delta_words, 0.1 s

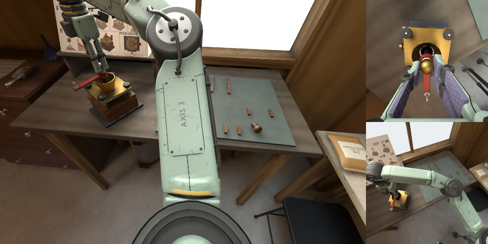R -290 277 512, 0 100 0, 75 0 -66, 23. Base. Camera 486, 0 75 67, 100 0 0

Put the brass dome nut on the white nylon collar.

R down 2 away 1 cw 26 close 22
